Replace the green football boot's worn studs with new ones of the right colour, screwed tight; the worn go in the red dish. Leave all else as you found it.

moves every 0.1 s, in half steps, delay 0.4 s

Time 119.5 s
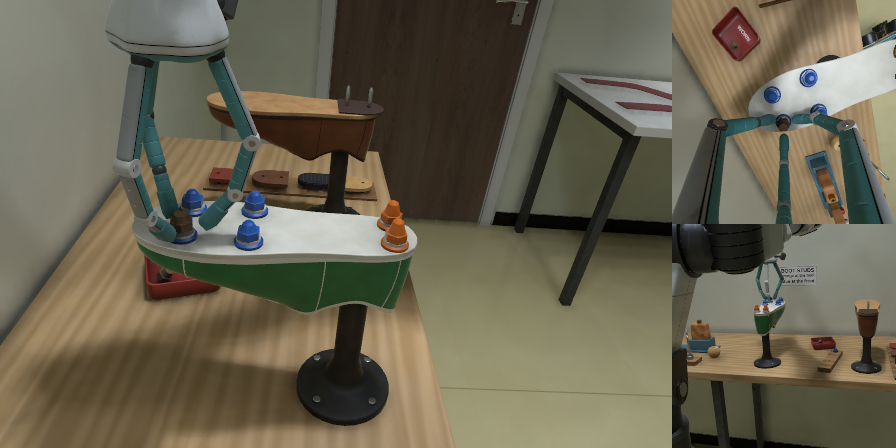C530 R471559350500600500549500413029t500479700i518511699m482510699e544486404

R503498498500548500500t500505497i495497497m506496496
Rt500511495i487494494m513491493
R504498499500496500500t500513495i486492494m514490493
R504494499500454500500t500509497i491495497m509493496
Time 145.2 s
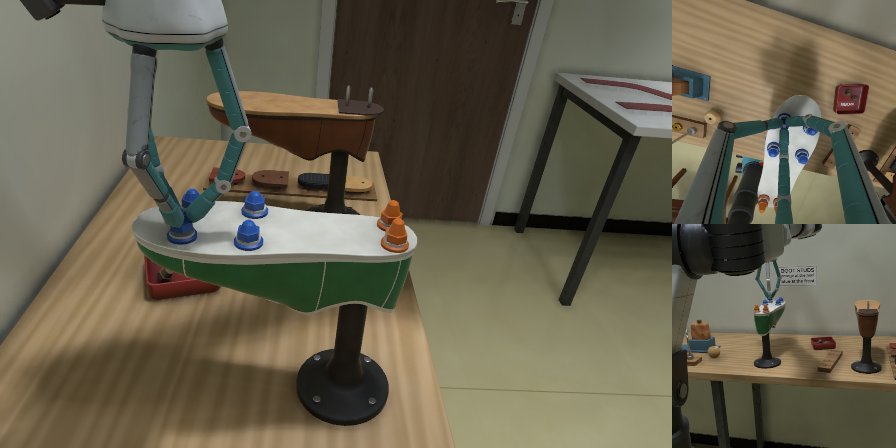C530 R471557350500600500532500595006t500491699i509504699m491505699e544488404

R505500496500640500500e501492494
R503500498500640500500
R503498498500640500500
R503500498500640500500
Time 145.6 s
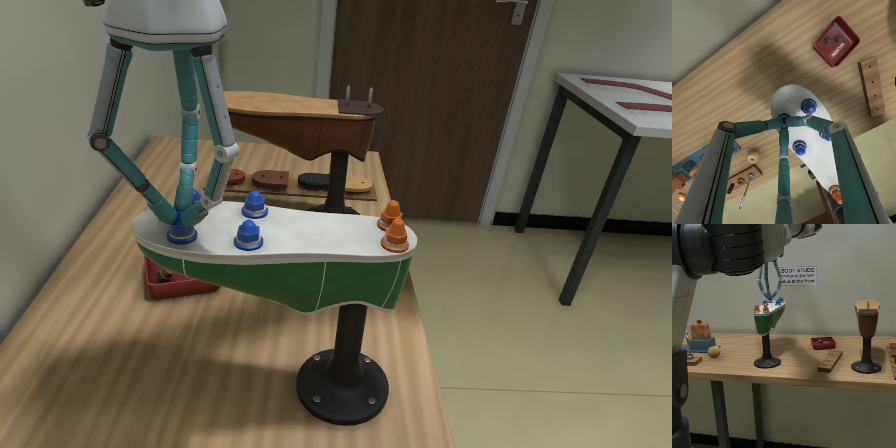C530 R471557350500600500595500531006t500491699i509504699m492505699e544488404

R503500498499640498500
R505500496500640500500i490500497m507492496
R505500496500640500500
R503500498500638500500
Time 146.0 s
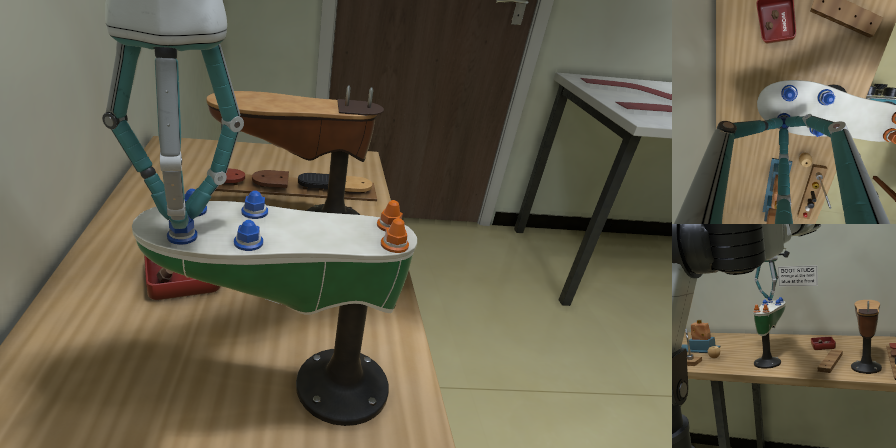C530 R471557350500600500587500450006t500491699i509504699m491505699e544486403

R503500498500638500500
R503500498500640500500i493498498m509493496
R503500498500634500500t500505499i495498499m507495498
R503500498500598500500t500502499i498499499m502498499
